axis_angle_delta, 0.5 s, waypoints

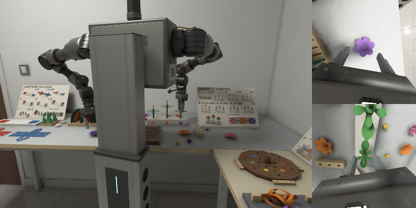R 518 -128 120, 0 0 -100, 84 55 0, 44. L 167 366 69, -5 -20 -98, -97 26 0, 80. Base. Camera -741 -369 474, 92 32 -24, 32 -95 -1

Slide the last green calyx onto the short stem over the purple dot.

right position: -0.1 -0.1 0.0; gripper: 5.7
left position: 0.0 0.0 0.0
base: 0.0 0.0 0.0
